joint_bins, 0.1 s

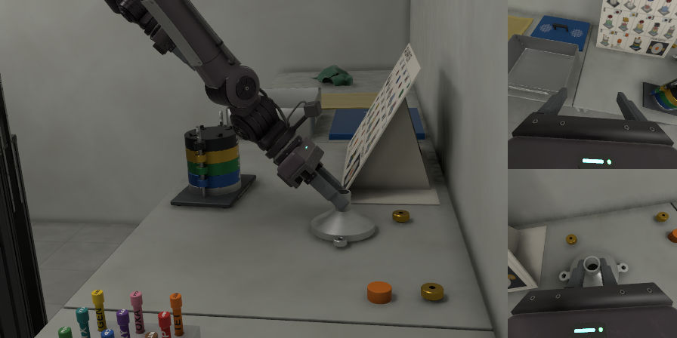R joints 61 38 -122 61 -2 -34 -49, 617 -358 61, 68 -25 -69, -34 -94 0, 27. L joints -15 87 -48 135 22 -37 -114, 375 256 237, 70 -12 -70, -17 -99 0, 95. Torso joints 929. Base. Camera 402 -1350 438, 6 95 -30, 100 -8 -5

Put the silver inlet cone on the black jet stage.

134 136 128 149 126 116 126 50 128 128 128 128 128 128 128 219 128 128 128 128
